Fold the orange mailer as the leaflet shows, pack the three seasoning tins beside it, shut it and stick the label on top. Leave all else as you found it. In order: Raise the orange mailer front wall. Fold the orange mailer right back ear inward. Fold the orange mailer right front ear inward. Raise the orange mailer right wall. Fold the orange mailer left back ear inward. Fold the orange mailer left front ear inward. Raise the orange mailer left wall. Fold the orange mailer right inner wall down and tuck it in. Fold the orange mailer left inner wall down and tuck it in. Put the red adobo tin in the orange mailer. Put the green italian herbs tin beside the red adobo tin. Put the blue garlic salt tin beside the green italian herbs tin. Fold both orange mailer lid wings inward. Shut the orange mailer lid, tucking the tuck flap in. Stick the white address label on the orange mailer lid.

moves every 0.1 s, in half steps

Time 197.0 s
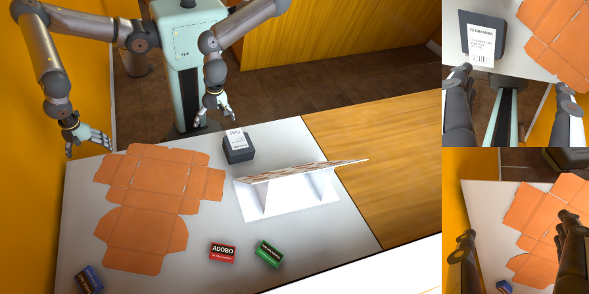C555 R378700382500600501593500537126t500425645i523574647m500574647r477574647e352603448 L500681408500600500407500463126t500576645i523426647m500426647r477426647e550593463

R500498503 L500498503
R500492503 L500492503
R500478503e502482497 L502478504e497482498
R500460503e502464497 L502462504e497466498
R502452504e502456497 L502454504e497458498
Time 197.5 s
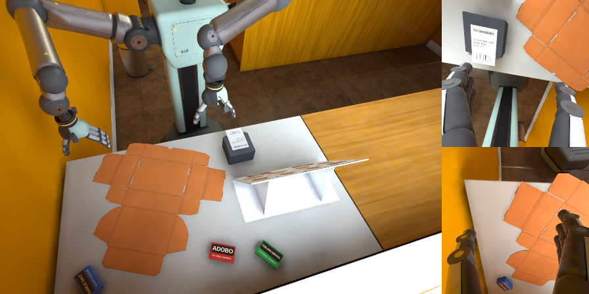C555 R378694382500600501593500537126t500425645i523574647m500574647r477574647e352599448 L500676408500600500407500463126t500576645i523426647m500426647r477426647e550588463

R502456504e502460497 L500458503e497462498
R500466503e502464494 L500466503e496466495
R500482503 L500482503e496480495
hold
hold
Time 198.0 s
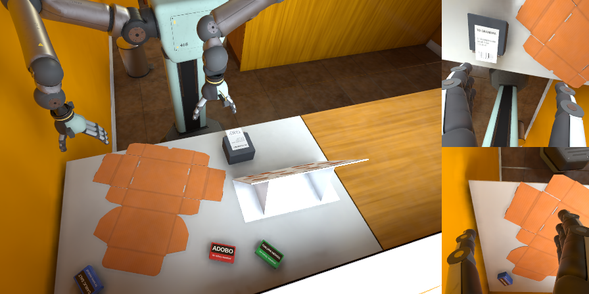C555 R378689382500600501593500537126t500425645i523574647m500574647r477574647e352592448 L499670408500600501407501463126t500576645i523426647m500426647r477426647e550581463

hold
hold
hold
hold
R500498500498500499500
R500500500498502496500
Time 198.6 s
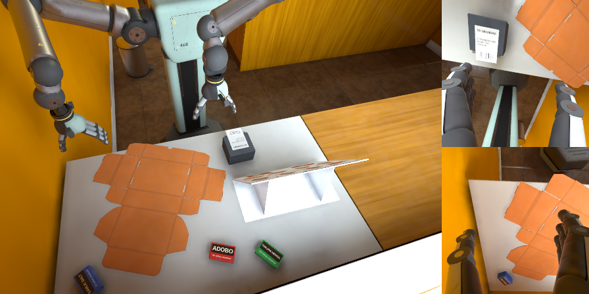C555 R378689382500600501593499537126t500425645i523574647m500574647r477574647e352592448 L500670408500600501407500463126t500576645i523426647m500426647r477426647e550581463

R500502500496504495500
R500504500496504495500
R502506501496504492500
R504508498496506489500
R507510498495506486500
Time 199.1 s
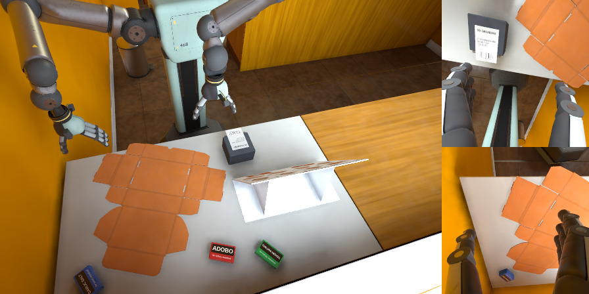C555 R379691381508600497594493532126t500425645i523574647m500574647r477574647e348597451 L500670408500600501407500463126t500576645i523426647m500426647r477426647e550581463

R509512494494506485500e478540509
R513514492494508485500e477546508
R519518491495508484500e478548506
R527520490493506482500e479552505
R535520486493504480500e482558501
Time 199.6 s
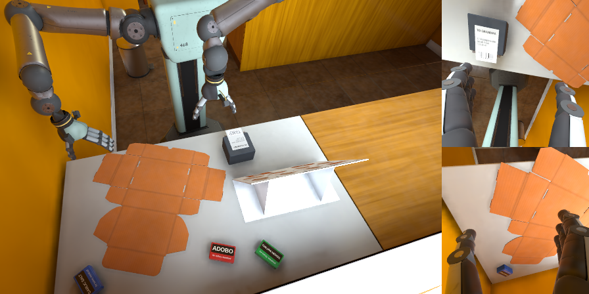C555 R384696378524597491594480527126t500425645i523574647m500574647r477574647e342609453 L499670408500600501407500463126t500576645i523426647m500426647r477426647e550581463

R545518483493504480500e485562496
R553518479491502478500e490564493
R564516478492500477500e496568485
R575512476492500477500e501572478
R585508473492498477500
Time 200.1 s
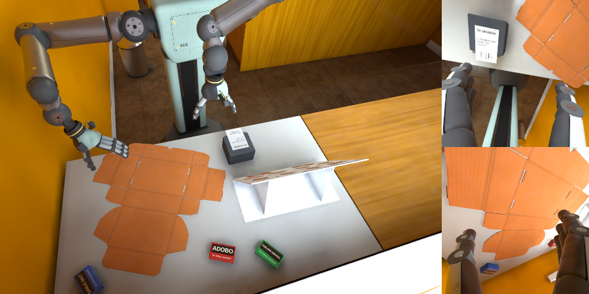C555 R402701371543589484588462528126t500425645i523574647m500574647r477574647e340626451 L499670408500600501407500463126t500576645i523426647m500426647r477426647e550581463

R593504472494496478500
R597500477494494481500e519560461
R599496484495494484500e523546459
R600490489496494485500e527536457
R594492497500492490500e532530454
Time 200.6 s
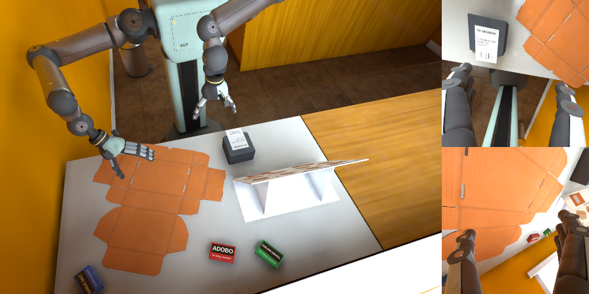C555 R428701365558580484579449534126t500425645i523574647m500574647r477574647e345640441 L500670408500600501407501463126t500576645i523426647m500426647r477426647e550581463

R586492504502492494500e532518457
R579492511504494498500e532506457
R573494516504494501500e531502461
R564496518505494504500e533494459
R559496518504496508500e533486462
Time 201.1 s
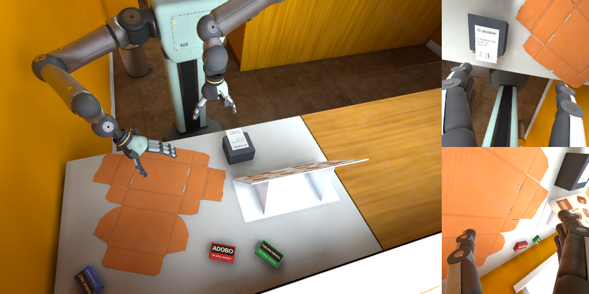C555 R448700368558581491577448536126t500425645i523574647m500574647r477574647e354641430 L500670408500600501407501463126t500576645i523426647m500426647r477426647e550581463

R551492518503496510500e533480462
R544490518500496510500e531478465
R538490516500496510500e531474465
R532490514500498513500e533468469
R524488511498498513500e529462474
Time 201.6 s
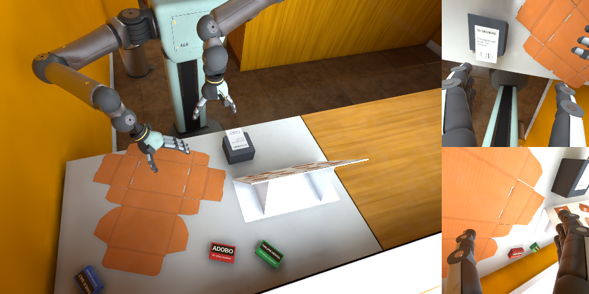C555 R459698372550587493581456539126t500425645i523574647m500574647r477574647e362634421 L499670408500600501407501463126t500576645i523426647m500426647r477426647e550581463

R518488509496498515500e528462476
R512488507496500515500e528464479
R506488505495502514500e524460485
R502486501495502514500e521458488
R498486499495502514500e524464488
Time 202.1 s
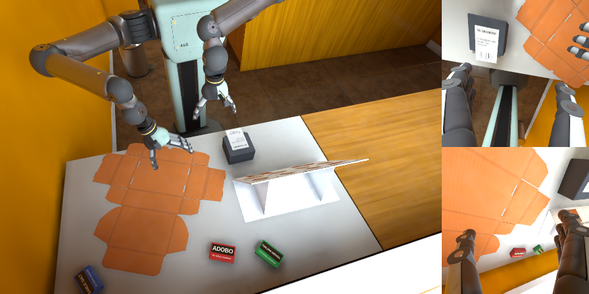C555 R460695372538592489586469540126t500425645i523574647m500574647r477574647e368623417 L500670408500600501407501463126t500576645i523426647m500426647r477426647e550581463

R496486499493502512500e522466491
R491488498493504512500e519464494
R490486497493504512500e518466496
R491486496494504511500e515470496
R491488496496504509500e515476496
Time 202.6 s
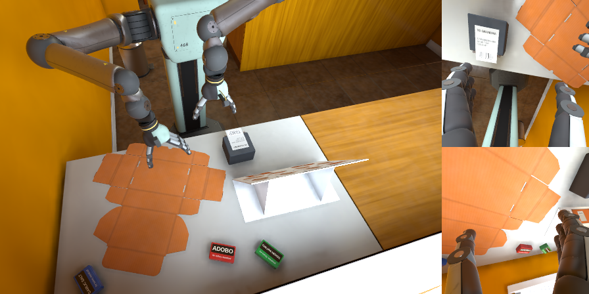C555 R457692370528595483590481538126t500425645i523574647m500574647r477574647e372614416 L500670408500600501407501463126t500576645i523426647m500426647r477426647e550581463

R491490496495504506500e510478500
R492490497495502506500e507480500
R494490501496502505500e508486499
R496494502498502503500e508490499
R497496500
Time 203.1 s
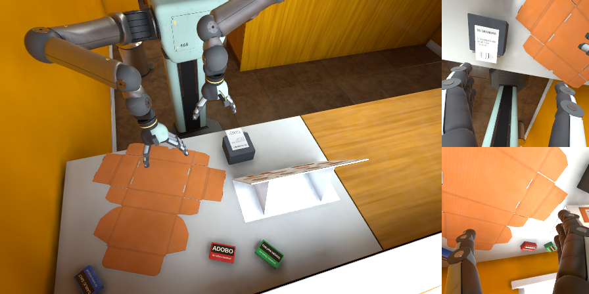C555 R455691369523595479592486537126t500425645i523574647m500574647r477574647e373610416 L500670408500600501407501463126t500576645i523426647m500426647r477426647e550581463

hold
hold
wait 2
R502496504
R502496507
hold
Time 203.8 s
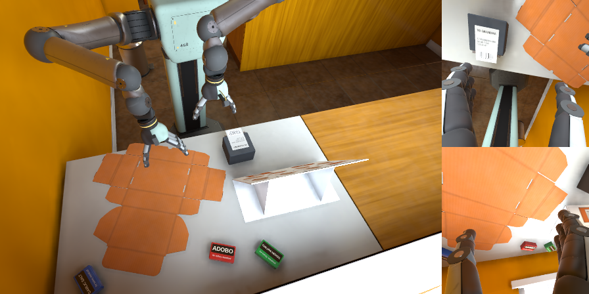C555 R455691369523595479592486537126t500425645i523574647m500574647r477574647e373609416 L500670408500600501407500463126t500576645i523426647m500426647r477426647e549581463

hold
R502496501
hold
hold
B500501494
B501502483
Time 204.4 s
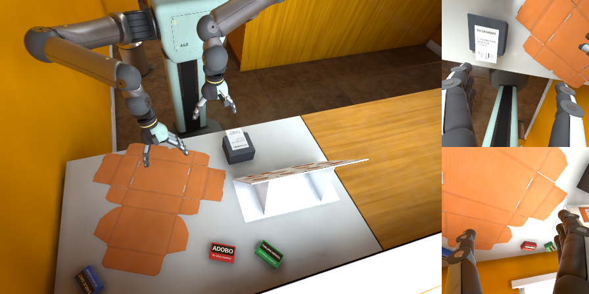C555 R455690369523595479592486536126t500425645i523574647m500574647r477574647e373609417 L499670408500600501407500464126t500576645i523426647m500426647r477426647e549581463

B502503470
B503505459
B504506449
B504507440
R502498504 B504508433
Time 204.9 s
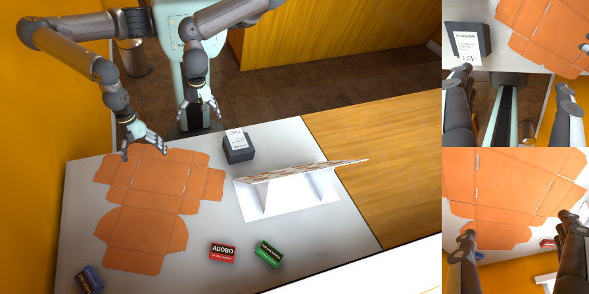C555 R432690373519595476597486520126t500425645i523574647m500574647r477574647e359609433 L482670404500600501402500480126t500576645i523426647m500426647r477426647e541581449

B505509428
B506509425
B506509423
B505509424
B505508427
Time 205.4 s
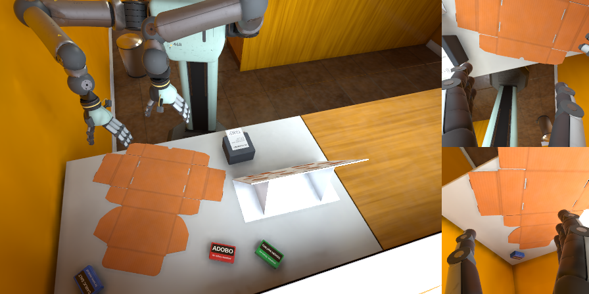C555 R397691388512595471599486492126t500425645i523574647m500574647r477574647e344609466 L453670403501600500400501508126t500576645i523426647m500426647r477426647e522581430

B505508432
B504507438
B503506447
B503505457
B502504467
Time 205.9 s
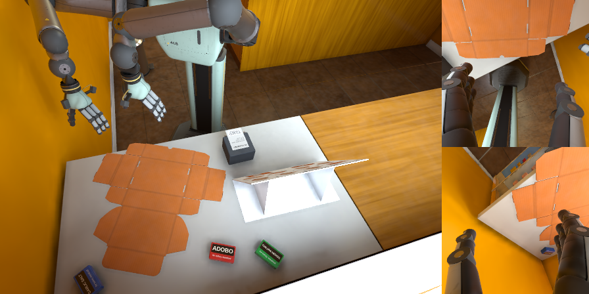C555 R373690406505595469595486471126t500425645i523574647m500574647r477574647e338609494 L431670408501600500404501530126t500576645i523426647m500426647r477426647e505581420

B501503480
B501501492
hold
hold
L502500501
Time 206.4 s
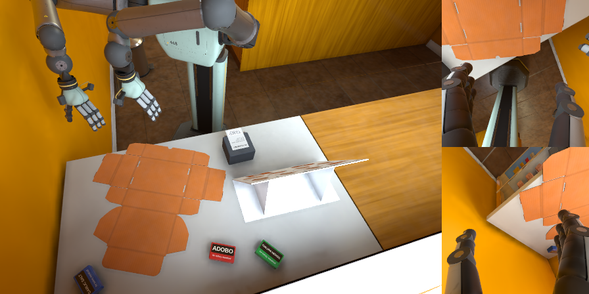C555 R369690409504595469594486468126t500425645i523574647m500574647r477574647e338609498 L428670409501600500406501533126t500576645i523426647m500426647r477426647e502581418

hold
hold
hold
Rt500501500i500499500m500499500r500499500 L527508483499474504500t500498500i500502500m500502500r500502500
R504500498t500505500i500495500m500495500r500495500 L552518464498448509500t500495500i500505500m500505500r500505500
R514506485500498500500t500508500i500492500m500492500r500492500 L565522456497436510500t500492500i500508500m500508500r500508500
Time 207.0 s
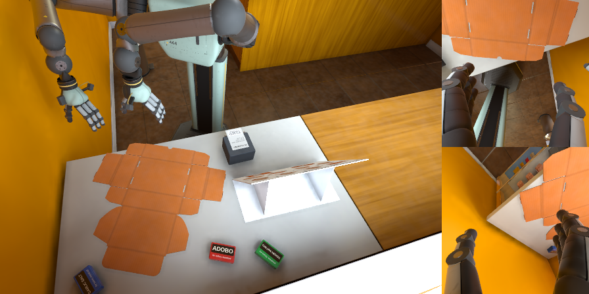C555 R369691408504595469594486468124t500428645i523570647m500570647r477570647e338609498 L434673404497600499400497508124t500572645i523430647m500430647r477430647e509584414

R521514471t500510500i500490500m500490500r500490500 L565520456497436510500t500490500i500510500m500510500r500510500
R521518465498498499500t500510500i500490500m500490500r500490500 L561520458497438510500t500490500i500510500m500510500r500510500
R519518464496496499500t500508500i500490500m500490500r500490500 L560522460496438509500t500491500i500510500m500510500r500510500e567520480
R521518465t500507499i500489499m500489499r500489499 L559522461496436509500t500493500i500511500m500511500r500511500e562504494
R522518467498496499500t500506499i500489499m500489499r500489499 L559518461497436510500t500494500i500511500m500511500r500511500e558506496
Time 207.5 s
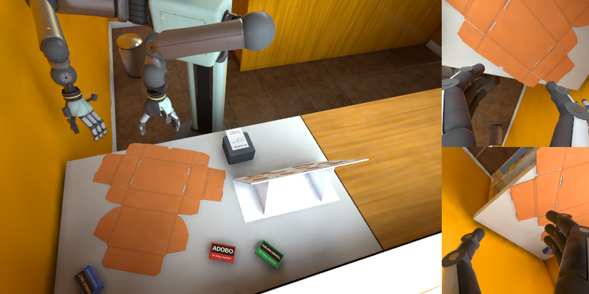C555 R375696399506595468594484471095t500441645i523554647m500554647r477554647e340610489 L450679393490599492414487451095t500559646i523446647m500446647r477446647e528589408

R523518465498496499500t500506500i500489500m500489500r500489500 L561518461497438510500t500494500i500511500m500511500r500511500e559518491
R525518463t500507499i500490500m500490500r500490500 L561522458497438510500t500493500i500511500m500511500r500511500e554524490
R522518464497498500500t500508499i500489500m500489500r500489500 L561524458497438510500t500492499i500511500m500511500r500511500
R521518465496496499500t500510500i500495500m500495500r500495500 L557522460497438510500t500491499i500504500m500504500r500504500
R521518465t500510500i500495500m500495500r500495500 L551524461499436512500t500490500i500504500m500504500r500504500
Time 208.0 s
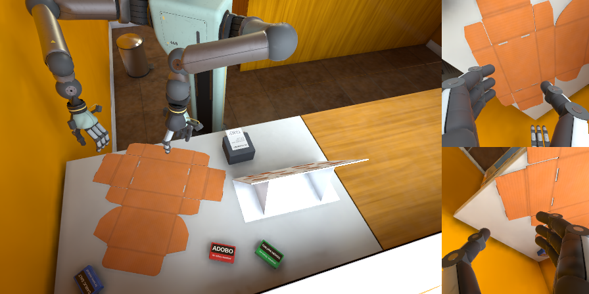C555 R380702389508594467595483474072t500451645i523540646m500540646r477540646e345613479 L466685381487598483457479412072t500549645i523459647m500459647r477459647e544595406

R521516465498498499500t500510500 L545526459500438513500t500490500
R522518464498496499500t500501500 L539530457503438512500t500499500
R522518464497496498500t500512499i500492499m500492499r500492499 L534532458505438514500t500488499i500509499m500509499r500509499
R521518465t500502500i500499500m500499500r500499500 L528534459505440516500t500499500i500501500m500501500r500501500e522532494
R521518465497498500500t500504500i500499500m500499500r500499500 L524536458504440518500t500496500e521530495
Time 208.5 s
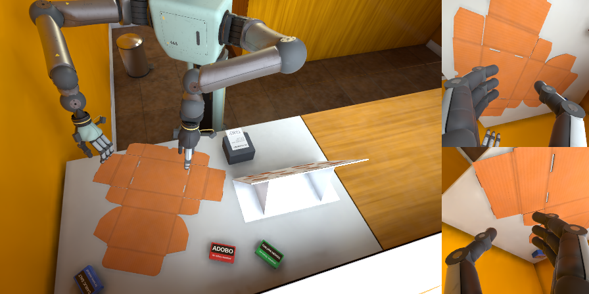C555 R386707378510593466595482477057t500460645i523535646m500535646r477535646e350616470 L475694369485597479516481403058t500540645i523465647m500465647r477465647e553604404

R522518467497496500500i500503501m500503501r500503501 L518536459506440519500
R521518465497496498500 L514538458507440520500t500499500e517550490
R521518465497496498500i500502500m500502500r500502500 L512540457507442520500e513554490
R519518467 L514542458507442520500e513550492
R519518467497498500500 L511540458508440523500e509542494
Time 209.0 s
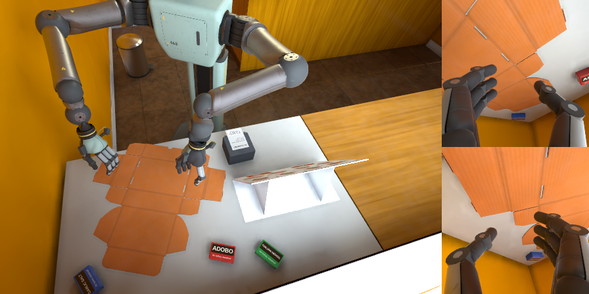C555 R391713368512593464596480480059t500461645i523538647m500538647r477538647e356620461 L478705357480595476568496427060t500540645i523462647m500462647r477462647e558616402

R521518465497496500500 L511540458508440523500
R521518465498496499500 L511540458506442522500
R521518465498498499500 L511540458507442520500
R519518464496498499500 L511540458509440522500
R518518469496496499500 L509536462507446520500
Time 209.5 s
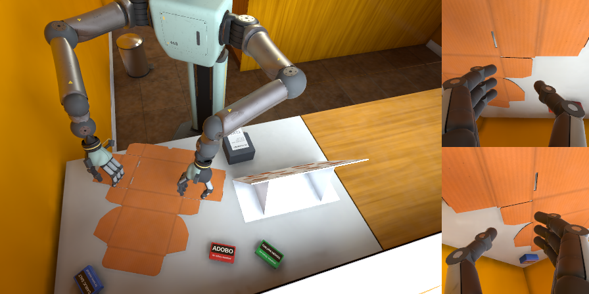C555 R397718358513592463596479484059t500461645i523538646m500538646r477538646e364625453 L481717344476593471595517475060t500540645i523462647m500462647r477462647e560627402

R510510483498498499500 L507522478503466512500
hold
L499496504
hold
L498498503500500500500
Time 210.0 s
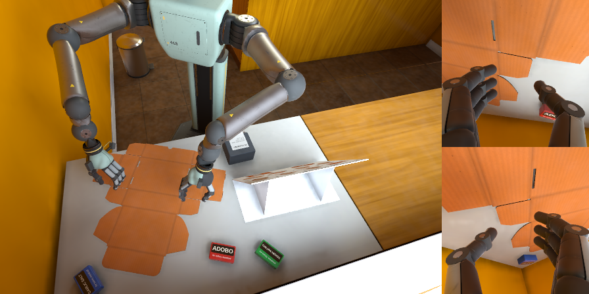C555 R398719357514592463596479484059t500461645i523538646m500538646r477538646e366626452 L481718343475592470597521484060t500540645i523462647m500462647r477462647e560630402

R500498500
R500518500e512506491 L499518502
R497554500 L499552502
R499566502497498500500 L498566503500498500500e480530493
R503550502 L495550504
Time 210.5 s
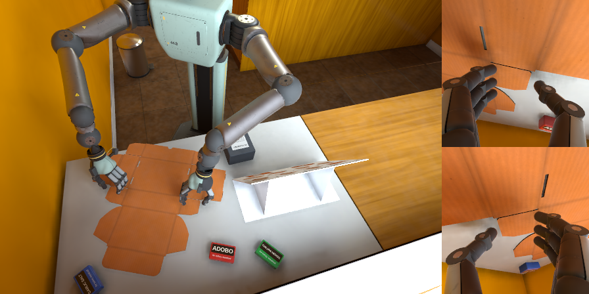C555 R398730356514591462597479485059t500461645i523538646m500538646r477538646e368631450 L481729342476592470597521485059t500540645i523462647m500462647r477462647e558634401

R504524515500502500500 L486524512
R505512536503504500500t500499500 L479514522500504500500
R498512550503508500500 L467514528502506501500
R482510559503512500500 L457512531503510502500
R470510565502516497500t500496501 L449512532503514502500
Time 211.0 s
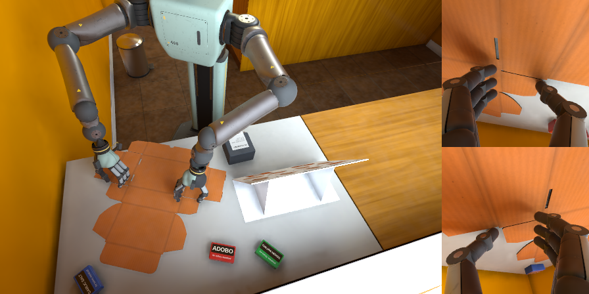C555 R396731366510592461596480478056t500464644i523538646m500538646r477538646e362631454 L474729347475592470596519480062t500543645i523462647m500462647r477462647e554635399

R466508569502516497500 L446512532502518504500t500497501
R470510565502514497500t500494501 L447512531502518504500t500495501
R475510554501512498500t500493501e472498531 L457512528504516505500e487510498
R483496537503508500500t500492502 L471502519505510504500t500493500e485498496
R487474520t500491502 L492484507t500493500
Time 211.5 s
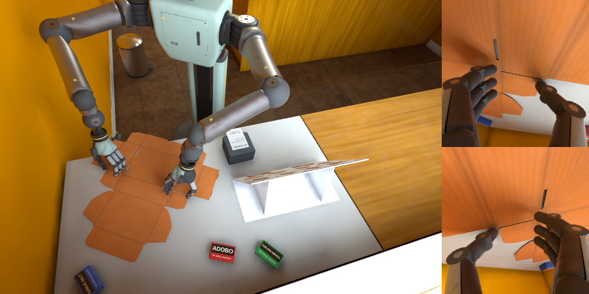C555 R390730379506592461593480469060t500460645i523538646m500538646r477538646e352629464 L464729352472592474593519468060t500541645i523462647m500462647r477462647e548634398

R496460509502498501500 L500472497t500493500
R506462512499492504500t500501500 L501470498502502501500t500497500
R516474519500484510500t500503499 L496478502503502500500t500501500
R523484527501474516500 L489488502505500496500t500503500
R533490537502464521500 L468496499510500490500
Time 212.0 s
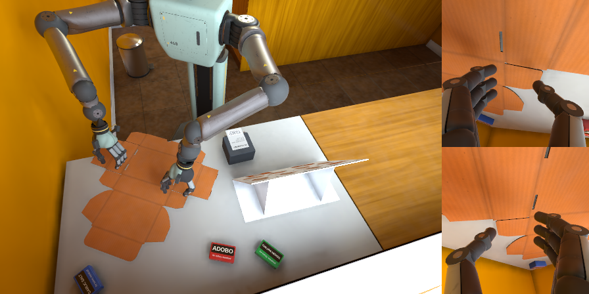C555 R393723383504593462598489483060t500459645i523538646m500538646r477538646e351623466 L462724351473594477593519468058t500538645i523462647m500462647r477462647e547632398

R542490548501454528500 L438500499516502482500
R542490551500452530500 L419502502519504477500
R537492545501458526500 L422502505519504477500
R533494539501464523500 L431502506518502479500e330494528
R537492540501462523500e524474481 L442502504516502482500e333502543
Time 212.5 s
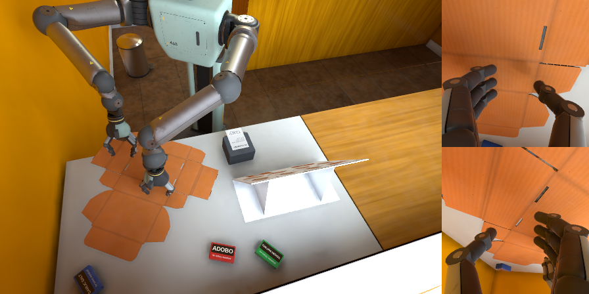C555 R403721395497593463597513523060t500460645i523538646m500538646r477538646e355617463 L443726352492600495594506467059t500539645i523462647m500462647r477462647e509630398

R543492549501454528500 L454500501511502486500
R548490556501448533500 L469506505507500490500
R552492558501448533500 L483508503504500495500
R553492556502446534500 L493514502
R553492556501446536500e563472459 L499524502
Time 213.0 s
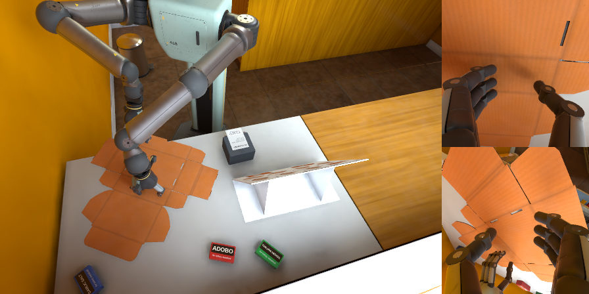C555 R415719409488591460566537565060t500460645i523538646m500538646r477538646e365609456 L436729352499600501594502467059t500539645i523462647m500462647r477462647e482637410

R553496556498450533500e572476456 L505530504
R552506561497454530500 L505528504
R551520562494464528500 L505526504
R548540563488476523500 L505526504
R542544551485484516500
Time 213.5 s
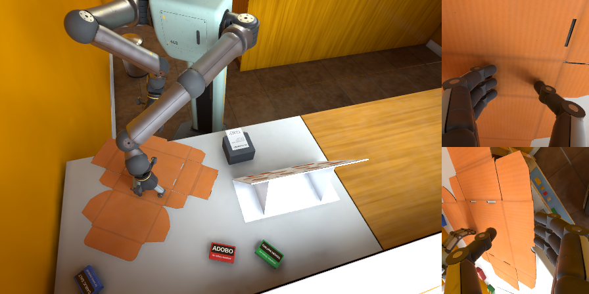C555 R428724426482583448529555578060t500460645i523538646m500538646r477538646e392610441 L436731352499600500594501467059t500539645i523462646m500462647r477462647e480641412

R525526526 Li500499500m500499500r500499500
hold
R497500500500500500500
Lt500502501
hold
hold
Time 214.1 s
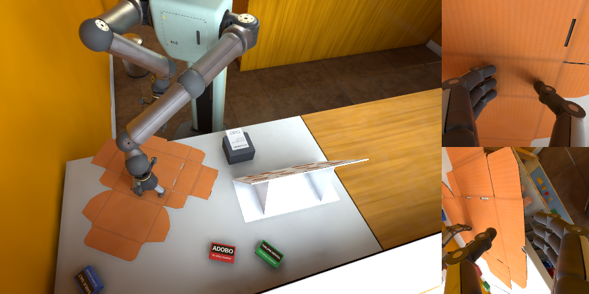C555 R430726428481582446527558577060t500460645i523538646m500538646r477538646e403614438 L436731352499600500594501467059t500539644i523462646m500462646r477462646e480641412

hold
R500500497
R498500496 Li500500501
Lt500502502
hold
hold
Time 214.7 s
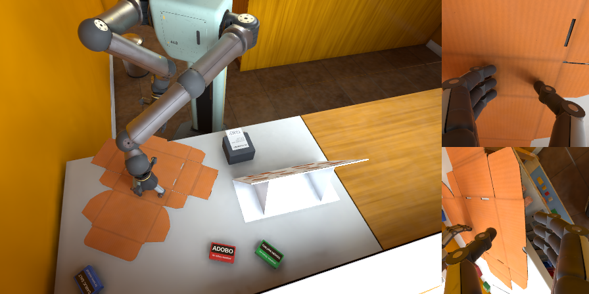C555 R430726428481582446527558577060t500460645i523538646m500538646r477538646e402614438 L436731352499600500594501467059t500539645i523462646m500462646r477462646e479641412

R499524494e508504496 Lm500500501
R497546488500498500500e502522494 L505526504502500501500
R495544484e488530496
R492530484500498500500e480522500 Lt500503501i500499501
R491516478 Lr500500501
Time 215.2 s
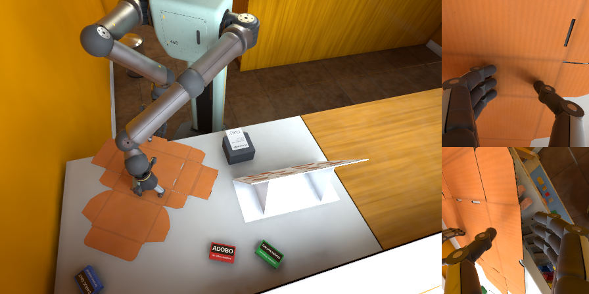C555 R428734425482582445526558577060t500460645i523538646m500538646r477538646e401619437 L436731352500600500594500467059t500539645i523462647m500462647r477462646e479641412

R491508471 Lm500499501
R489502462e448504514 Li500499501
R487496458e434512518
R490476470503500500500e437502521
R495452484507500498500 Lm500499500
